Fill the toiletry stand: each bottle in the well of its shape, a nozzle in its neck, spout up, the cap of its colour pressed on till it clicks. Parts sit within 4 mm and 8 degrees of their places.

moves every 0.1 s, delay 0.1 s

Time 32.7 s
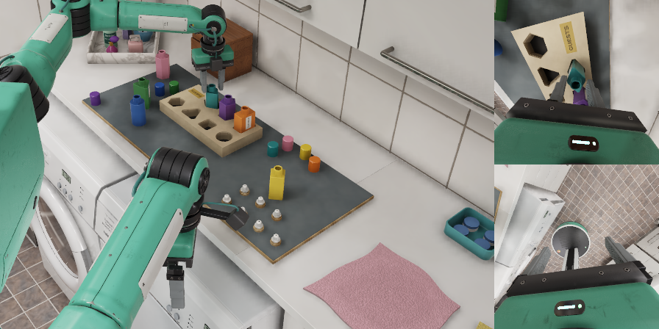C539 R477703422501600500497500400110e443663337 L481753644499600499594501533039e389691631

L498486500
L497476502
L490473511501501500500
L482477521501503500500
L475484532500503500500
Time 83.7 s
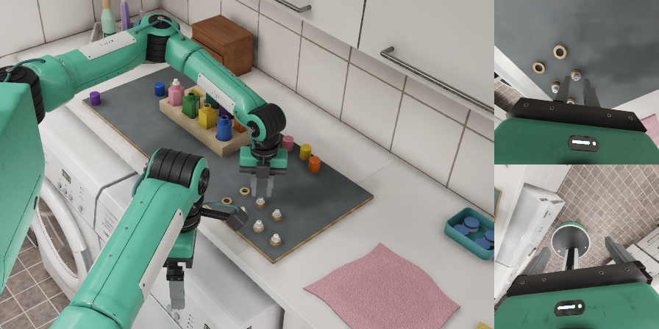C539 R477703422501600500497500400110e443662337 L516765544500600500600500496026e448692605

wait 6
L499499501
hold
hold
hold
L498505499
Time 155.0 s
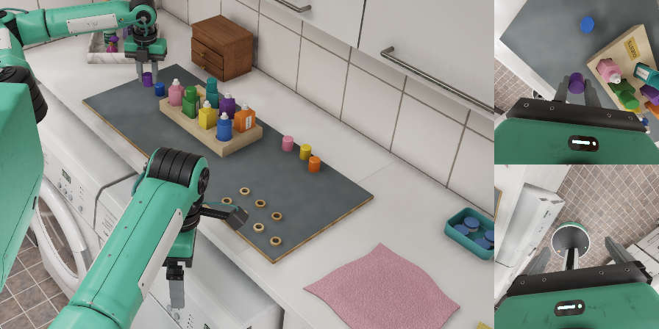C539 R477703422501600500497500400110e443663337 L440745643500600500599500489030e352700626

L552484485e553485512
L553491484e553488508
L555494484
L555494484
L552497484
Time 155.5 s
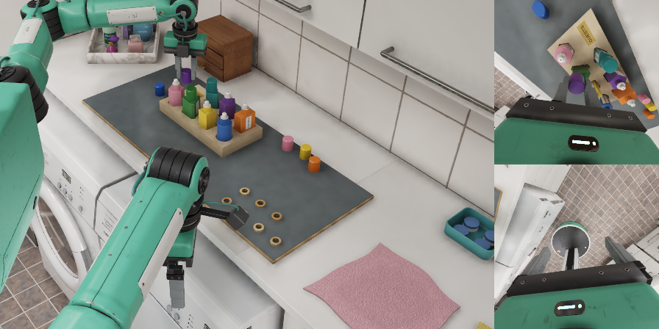C539 R477703422501600500497500400110e443663337 L466739637500600500599500488030e374694631

L549496485
L541497487
L532499490
L519504494
L509507496
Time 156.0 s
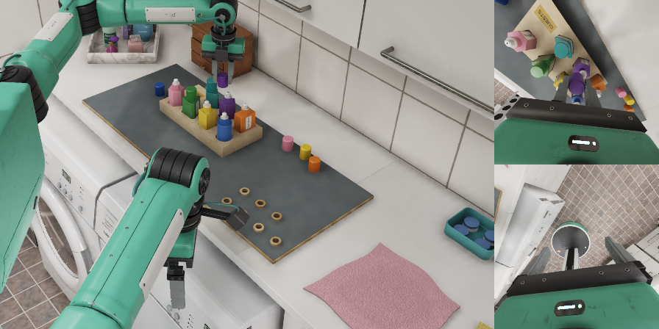C539 R477703422501600500497500400110e443663337 L490738631500600500599500488030e397688630

L503505498
hold
hold
hold
hold
L498504499
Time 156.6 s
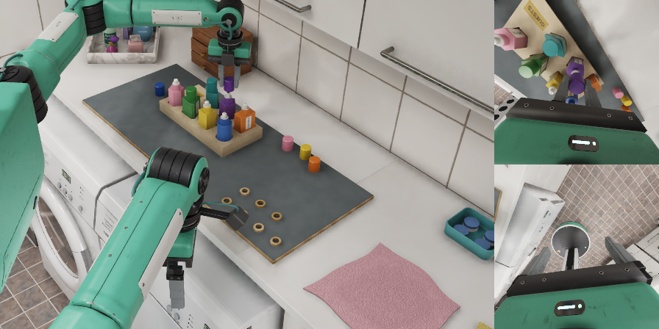C539 R477703422501600500497500400110e443663337 L493740630501600500599499488030e400688629

L498509498501500500500
L498512498
L499511499
L499510499
L499509499500500499500
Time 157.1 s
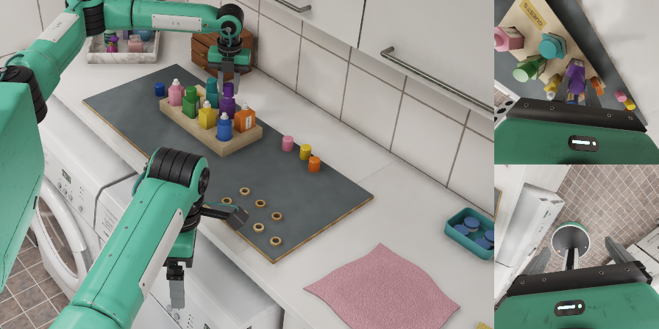C539 R477703422501600500497500400110e443663337 L493746630500600501599500488030e400689629

L499505499
hold
hold
hold
hold
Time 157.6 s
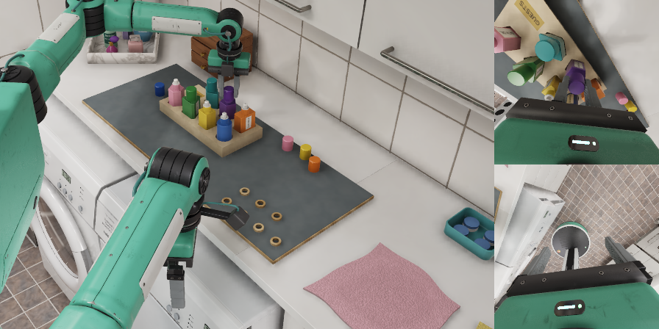C539 R477703423501600500497500400110e443663337 L493748630501600501599499488030e400689629

L498503499
L498508499
L499512499
L499511499
hold
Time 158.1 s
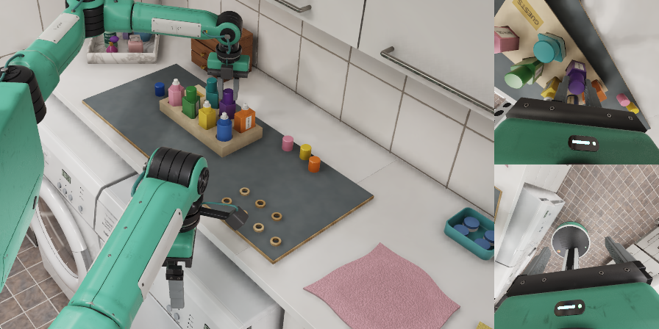C539 R477703422501600500497500400110e443663337 L493751630501600501599499489030e400689629

L500508499
L500499499
L500492499
L499490499
hold
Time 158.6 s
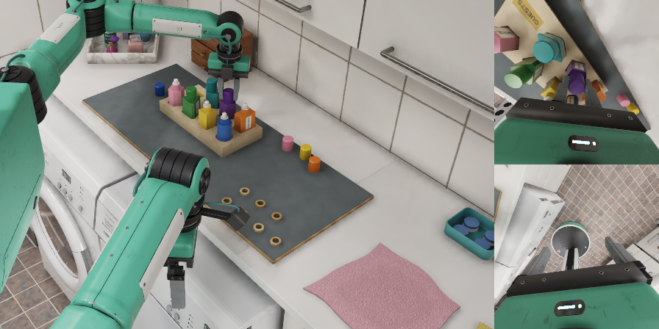C539 R478703423501600500497500400110e443663337 L493750630500600501599500489030e400689629

L499495498
hold
hold
hold
L499503499
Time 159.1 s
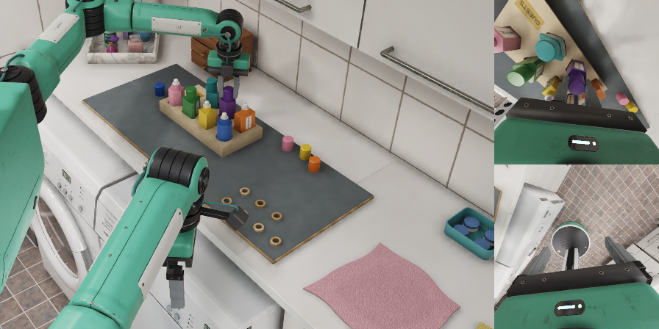C539 R477703422501600500497500400110e443663337 L493749630501600501599499489030e400689629

L499507499
L499506499
L499501499500500500515
hold
hold
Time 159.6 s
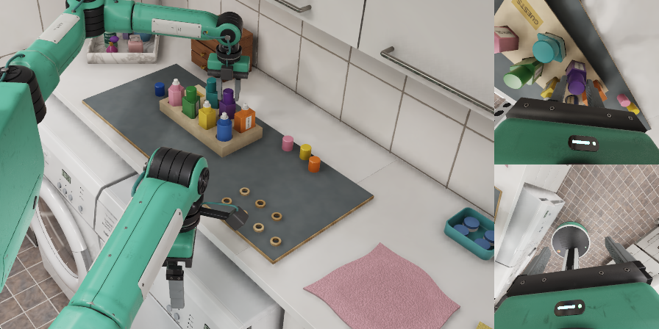C539 R477703422501600500497500400110e443663337 L493751630501600501599499489045e400690629

L499499499
L499497499
L499486499
L500474499
L502470497
L506473493e510493497
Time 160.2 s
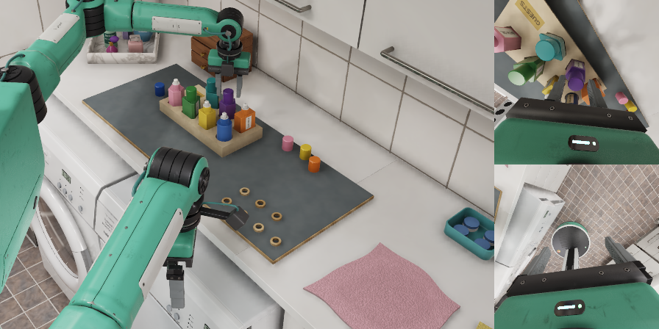C539 R477703422501600500497500400110e443663337 L494745630501600501599499489045e400689629

L518484486e523491493
L531494478e536490489
L540500472
L543501469
L540504471
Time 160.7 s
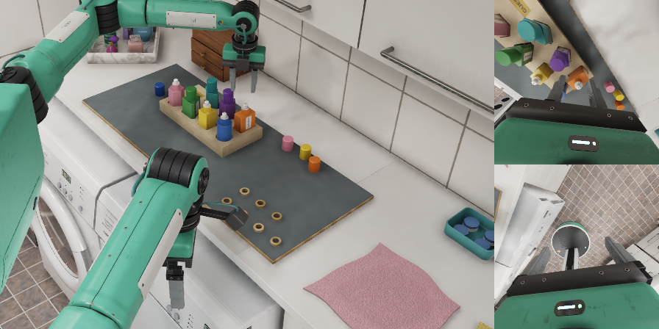C539 R477703422501600500497500400110e443663337 L506740622501600501599499489045e412685626

L537507473
L532517476
L529527478
L527532481
L524531482
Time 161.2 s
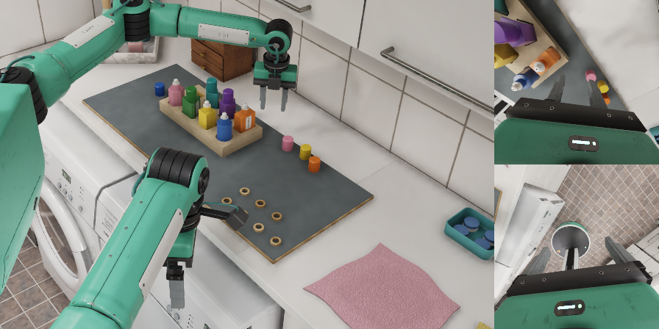C539 R477703422501600500497500400110e443663337 L527749609500600501599500489045e436686615

L519526485
L514521489
L507516493
L502511497
L500505499
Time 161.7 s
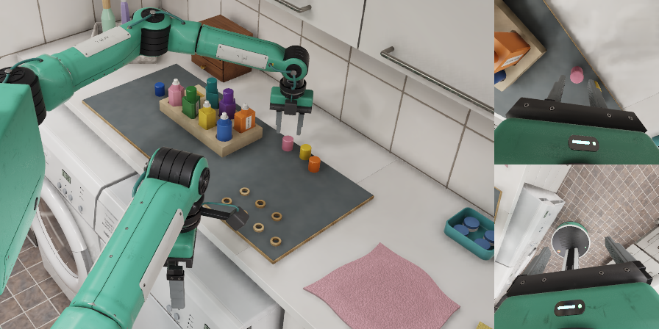C539 R477703422501600500497500400110e443663337 L535762603500600501599500489045e443691609

hold
hold
hold
hold
L499504499499500500500
L499511498
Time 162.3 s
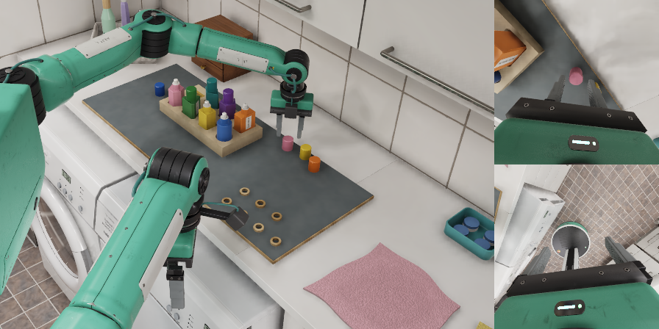C539 R477703422501600500497500400110e443663337 L536763603501600500599499489045e444691609

L499517498
L499517499
L499511500
L499505500
L499500499
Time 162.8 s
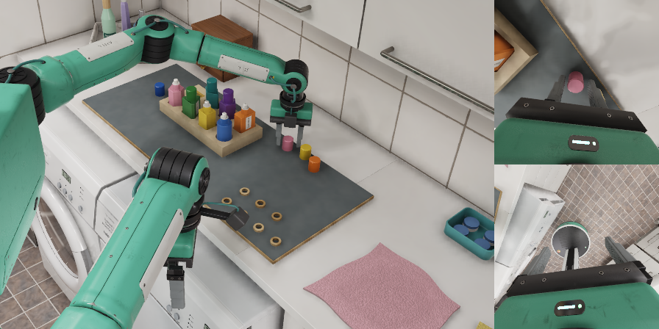C539 R477703422501600500497500400110e443663337 L536770603500600500599500488045e445694608

hold
L499498499500500500460
L499498500500499500460
L499499499500500500466
L498499499500500500500
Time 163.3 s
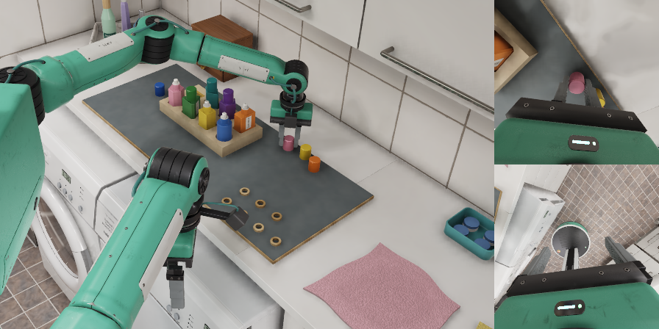C539 R477703422501600500497500400110e443663337 L536770603500600500599500489030e445695608

L498496500
L493486503
L487474506e488486510
L477464511
L470458516
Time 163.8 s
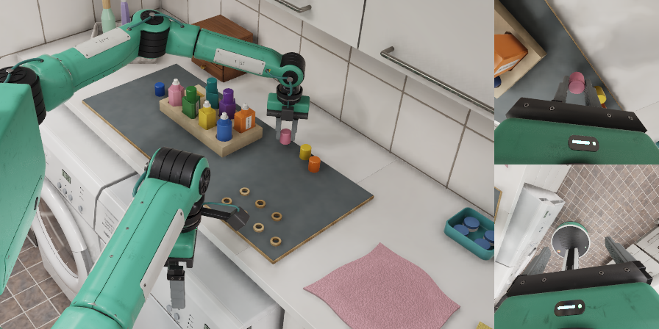C539 R477703422501600500497500400110e443663337 L531762606501600500599499489030e439690613

L466456518
L466457518
L467462517
L467468517
L462478520
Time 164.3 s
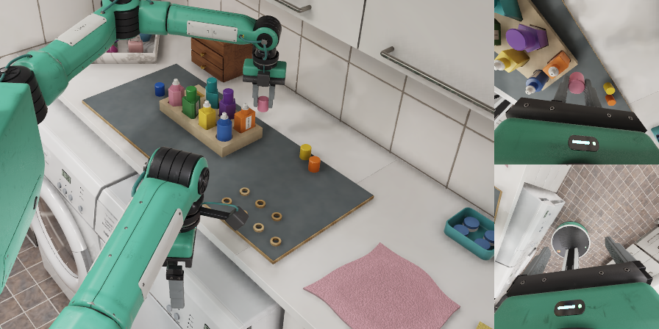C539 R477703422501600500497500400110e443663337 L515743614501600500599499489030e424685621

L455488524
L451494527
L450495527
L450496527
L450496527
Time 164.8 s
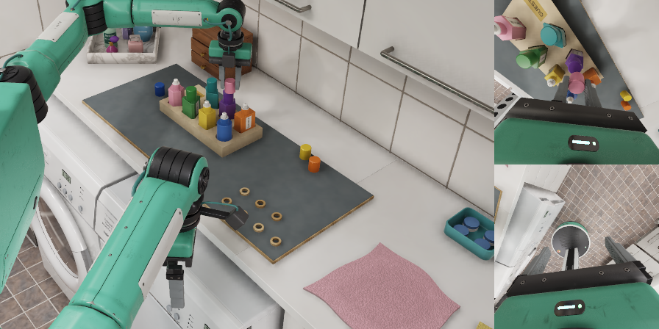C539 R477703423501600500497500400110e443663337 L489738628501600500599499489030e395689630

L450497527
L451496526
L453497525e459511500
L456497523e464511499
L463499519e471510498
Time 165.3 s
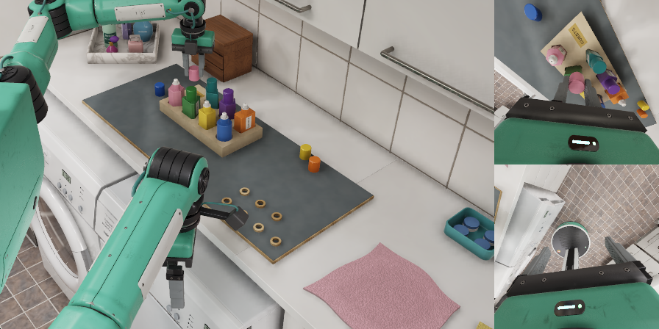C539 R477703422501600500497500400110e443663337 L464738641501600499599499489030e372695631

L471501515e478506498
L481505509e485505498
L489507504
L496505501
hold
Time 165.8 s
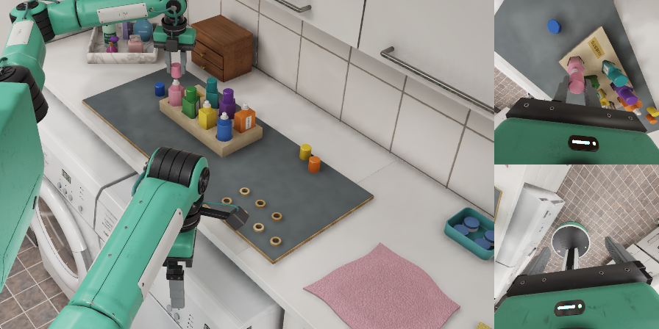C539 R477703422501600500497500400110e443663337 L455740646500600500599500489030e364697630

hold
L498498499
hold
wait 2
L499504499
L499510498
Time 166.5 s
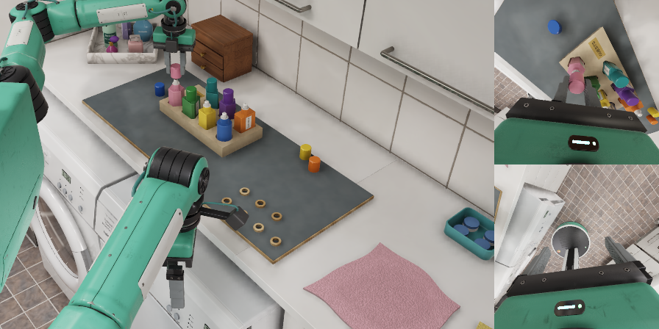C539 R477703422501600500497500400110e443663337 L455741646500600499599500489030e364697630

L498512498
L498511499
L498510499
L499509499
L499505499
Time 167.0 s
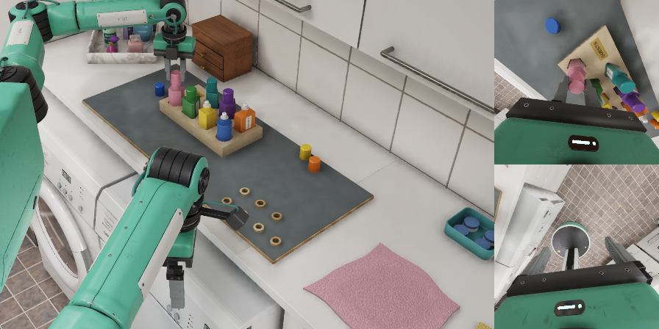C539 R477703422501600500497500400110e443663337 L455746645500600500599500489030e363697629

hold
hold
hold
L499504499
L499509499
L499511499
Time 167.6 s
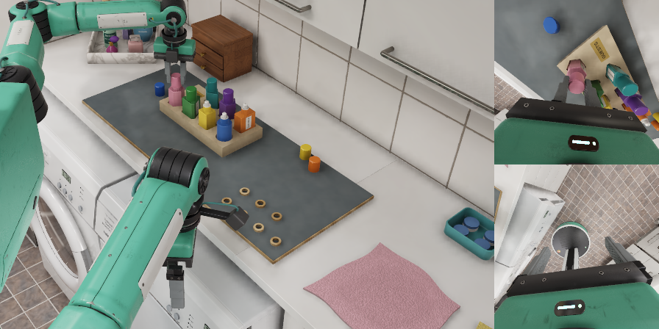C539 R477703422501600500497500400110e443663337 L455750645500600500599500489030e363696629

L499510499
L499510499
L499508499
L499499499
L499491499e501503500
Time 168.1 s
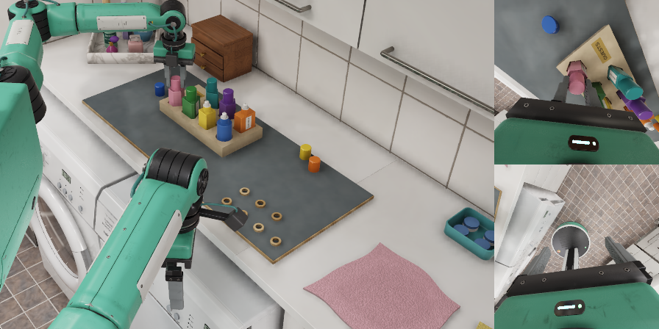C539 R477703422501600500497500400110e443663337 L455751645501600500599499489030e363696630

L499490499e502504500
L499492499500500499500
hold
hold
hold
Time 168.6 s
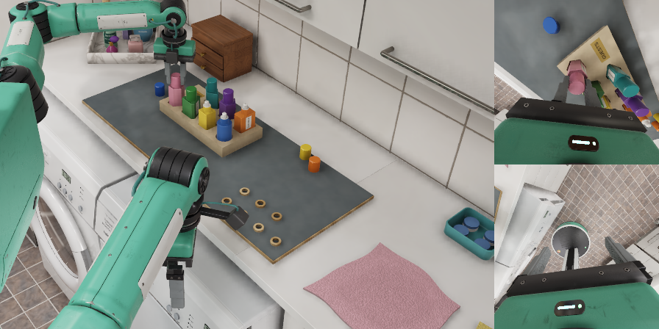C539 R477703422501600500497500400110e443663337 L455749645500600500599499489030e363697629

hold
L499504499
L499508499
L499506498
L499501499500500500515
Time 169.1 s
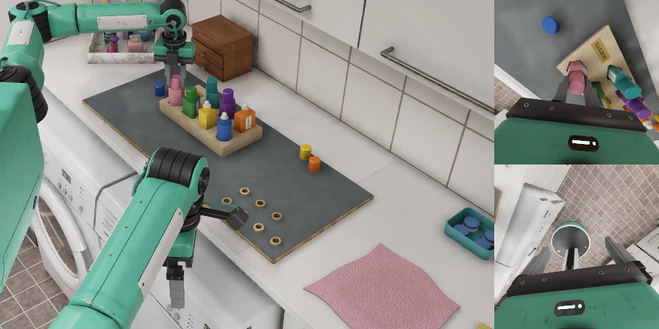C539 R477703422501600500497500400110e443663337 L455751645500600500599499489030e363697629

hold
hold
hold
L499496499
L499486499
